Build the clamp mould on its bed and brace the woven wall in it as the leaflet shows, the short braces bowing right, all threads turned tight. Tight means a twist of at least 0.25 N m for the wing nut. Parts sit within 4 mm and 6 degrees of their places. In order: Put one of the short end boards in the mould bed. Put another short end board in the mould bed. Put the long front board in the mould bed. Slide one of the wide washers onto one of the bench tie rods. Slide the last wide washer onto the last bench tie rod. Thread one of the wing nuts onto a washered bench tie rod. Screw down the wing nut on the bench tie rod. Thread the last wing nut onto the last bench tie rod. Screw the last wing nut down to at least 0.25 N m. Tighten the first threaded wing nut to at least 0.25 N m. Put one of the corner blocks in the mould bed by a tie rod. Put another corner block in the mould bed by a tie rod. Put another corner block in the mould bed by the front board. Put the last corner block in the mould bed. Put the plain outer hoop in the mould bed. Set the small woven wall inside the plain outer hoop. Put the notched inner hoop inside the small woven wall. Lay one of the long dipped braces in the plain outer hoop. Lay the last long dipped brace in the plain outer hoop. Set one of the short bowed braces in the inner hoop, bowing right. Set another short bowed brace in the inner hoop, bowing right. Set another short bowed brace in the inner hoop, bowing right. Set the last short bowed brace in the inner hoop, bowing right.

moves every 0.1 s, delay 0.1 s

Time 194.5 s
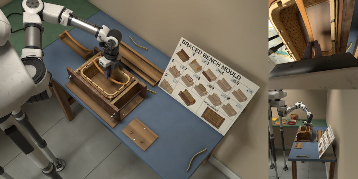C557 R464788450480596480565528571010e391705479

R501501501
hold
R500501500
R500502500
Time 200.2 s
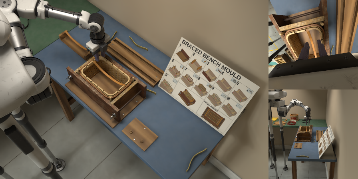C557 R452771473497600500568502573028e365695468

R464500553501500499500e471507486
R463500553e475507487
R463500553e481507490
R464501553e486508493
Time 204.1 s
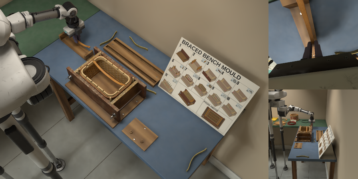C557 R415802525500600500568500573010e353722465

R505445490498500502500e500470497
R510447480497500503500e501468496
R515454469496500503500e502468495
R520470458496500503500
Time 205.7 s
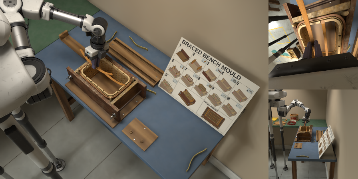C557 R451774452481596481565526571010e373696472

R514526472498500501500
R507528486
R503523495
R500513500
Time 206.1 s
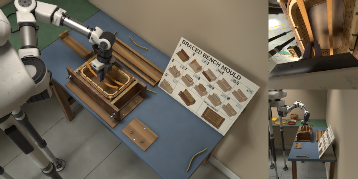C557 R457784442480596479565529570010e385701477

hold
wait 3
R500500500
R500502500
R500504500
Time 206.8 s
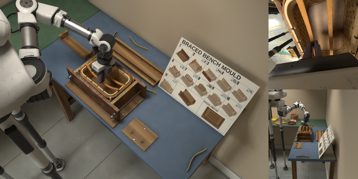C557 R457786442480596479565529570010e385703477

R501504501
R501504501
R501503501
hold
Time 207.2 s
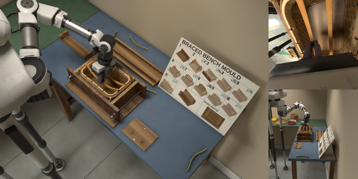C557 R457788442480596479565529570010e386704477

R501500501
hold
R500502500
R500503500501500500500
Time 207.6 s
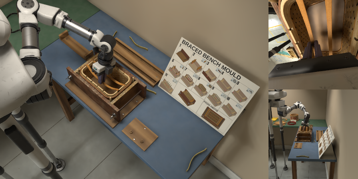C557 R457788443480596479565529570010e386704478

R501503501504500497500
R502503502507500493500e494491496
R502503503510500490500
R502503503511500490500
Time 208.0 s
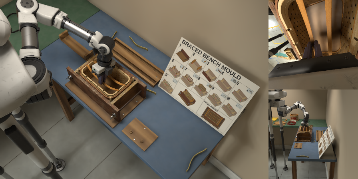C557 R457789443485598485566522572010e385703477

R503503502509500491500
R502503502507500493500
R501502501504500496500
hold
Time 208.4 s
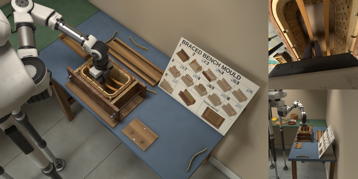C557 R458791444497600498568503573010e381700475

hold
R500500500500500500512
hold
hold
hold
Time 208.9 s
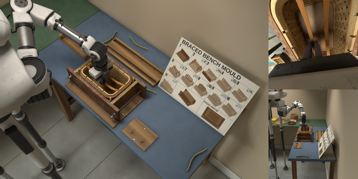C557 R459791444499600499568501573010e381700475

hold
hold
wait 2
R500489500
R500477501
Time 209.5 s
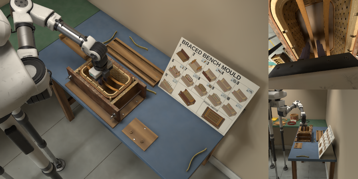C557 R459791444499600499568501573022e381700475

R503466507500504500500
R508463515500511500500
R517473531500523500500e501495499
R524486546500533500500e509506505
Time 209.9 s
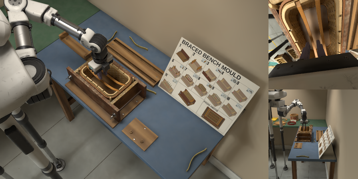C557 R460778447499600500573501568022e378695473

R527495553500540500500e514514509
R526499551500544500500e516518510
R524501547501545499500e517515508
R523501545501545499500
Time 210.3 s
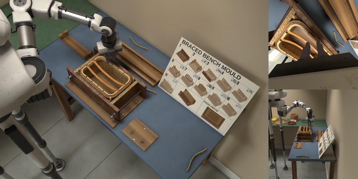C557 R470774467498600500598502520022e383700476

R522501543501545500500
R522501542501545500500e522515507
R522501541500545500500e521510505
R521500540500545499500e524511505
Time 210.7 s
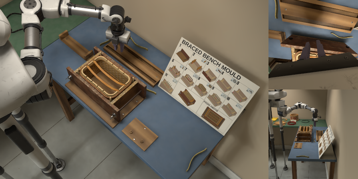C557 R480775488499600500586501450022e393707479

R521500540501545499500e524511504
R521500540501545499500e525510503
R521502541501545500500e529510502
R522504541501545500500e533511501
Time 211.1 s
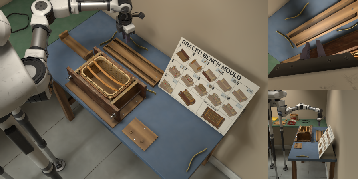C557 R489774505500600500538500408022e404712481

R521513540501545500500e535514500
R518524536501545500500e533519499
R512539527501544500500e523525498
R507550517501542499500
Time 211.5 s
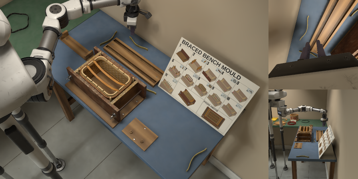C557 R496779519499600500482500402022e415717481

R506552512501536499500
R507547510501527500500e517524496
R507537507501516500500
R504526504501507500500
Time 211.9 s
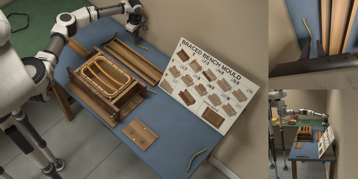C557 R499800525500600500436500423022e423729480

R501514501
R500504500500500500500
hold
hold
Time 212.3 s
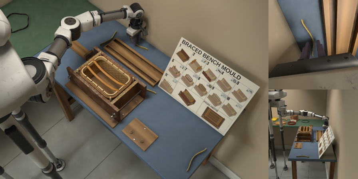C557 R500807526500600500431500427022e425732479

R501509499
R502516499
R502518499
R500513500
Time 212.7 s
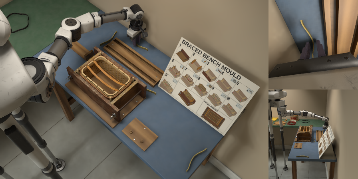C557 R500810526500600500431500427022e426734478

R499507500
hold
hold
R500500500500500500478
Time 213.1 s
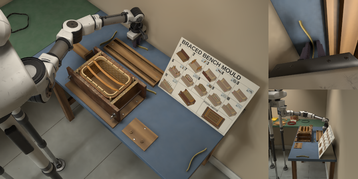C557 R500814526500600500431500427022e427736478

hold
hold
hold
hold
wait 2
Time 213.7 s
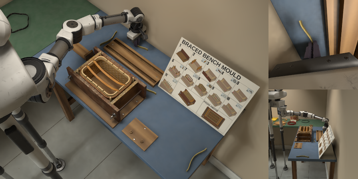C557 R500814526500600500431500427003e427736478

hold
R500490500
R500478500e494486502
R497466497500498500500e490478505
R495459494500494500500
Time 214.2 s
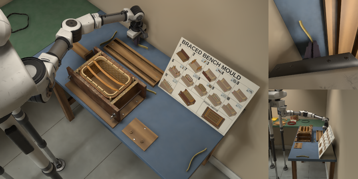C557 R500808526500600500432500427003e424731479

R495450493500488500500
R495444492500482500500e485470503
R492442487499477500500e481467502
R487447480499474500500e478468502
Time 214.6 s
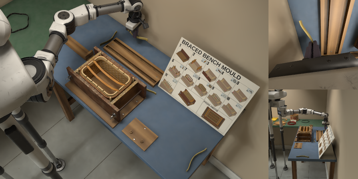C557 R498789523500600501444501417003e419723480

R479462469499471500500
R472478457499470500500
R467491451499469500500e452486498
R465498449499468500500
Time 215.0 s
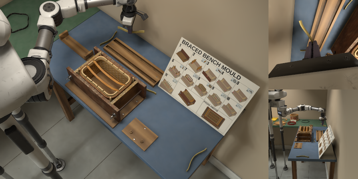C557 R490772511500600501482501402003e405712481

R465501448499468500500
R466502447499469500500e461490492
R466501448499470500500e464487490
R465501448498471500500e466490489
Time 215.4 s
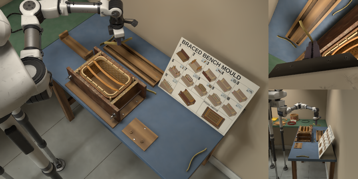C557 R476772489501600502527502404003e386707478

R466501448498473500500e467491488
R466503449499476500500e470491487
R469506453499481500500e474494488
R474510460499485500500e480498491
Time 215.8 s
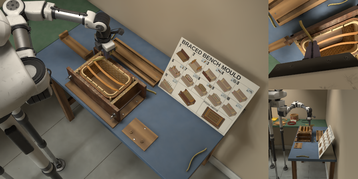C557 R462772467500600501562501422003e372702473

R485514475499491500500
R493517489499496500500
R498512496
hold
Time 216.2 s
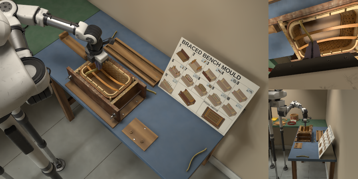C557 R454777456500600501573500432003e367703471

hold
hold
R500501501
R500503502500500501500
R500504502
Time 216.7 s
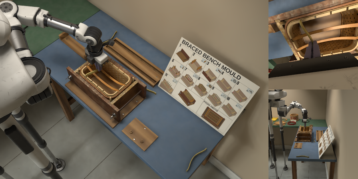C557 R454779455500600500573500432003e367704471

R501505501
R501505500
R500505500
R499505500
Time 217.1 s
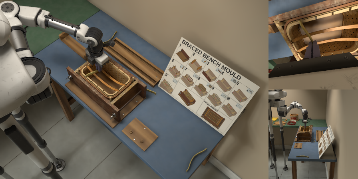C557 R454781456499600500573501432003e368705472

R499505500
R500504500
hold
hold
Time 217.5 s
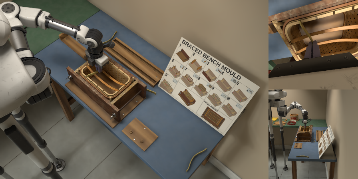C557 R454782456499600501573501432003e368706472

R500501500499500500515
hold
hold
hold
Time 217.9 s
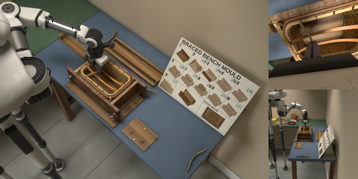C557 R454782456500600500573500432005e368706472

hold
hold
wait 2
R501490499500500500504
R505480496
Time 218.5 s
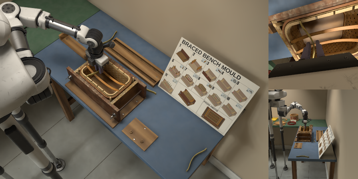C557 R454782456499600500573500432018e368706472

R516479486e519484504
R529484475
R539491465
R545496459
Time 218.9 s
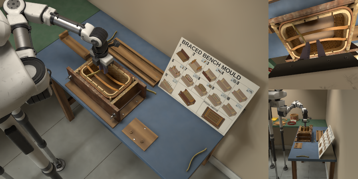C557 R463775449499600500573501432022e375701474

R547499457e572495510
R548500457
R548501457
R548501457
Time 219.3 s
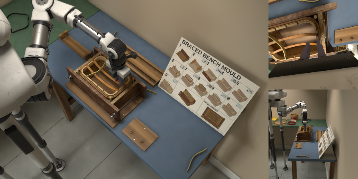C557 R483774431499600500573501432022e405699478

R548500457e569499486
R547500456
R547500456
R548500457500501499500e560503472
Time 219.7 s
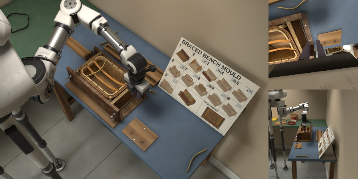C557 R503774413499600500573501432022e434700473

R548500457
R547500457
R547501457e550506461
R548501458
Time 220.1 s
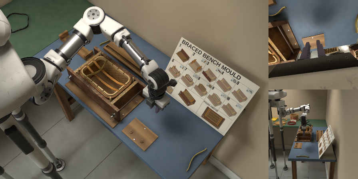C557 R523774395499600500573501431022e459702461

R548500458
R548500457e540510452
R548500457e537507447
R548501458501501499500e533510444
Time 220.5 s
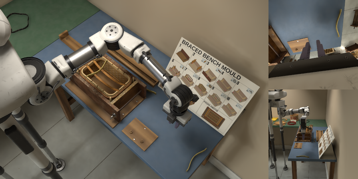C557 R544775377499600500573501431022e478706442

R546510460e528517444
R542523464e524522444
R533539473e517528454
R523551482e511532465
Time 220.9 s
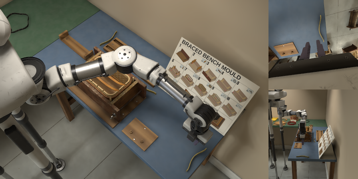C557 R562781360499600501572501431022e491712417

R513555491e505530479
R507550497
R503539500
R501527501
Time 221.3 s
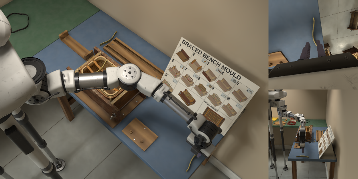C557 R567802356500600501572501431022e494725405

R500514501
hold
R500500501
hold
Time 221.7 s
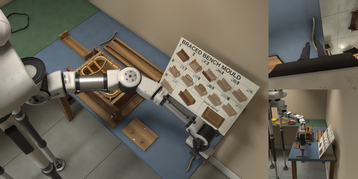C557 R567807356500600501572501431022e494729405

hold
hold
R499508499
R499515498499501500500
R499517498
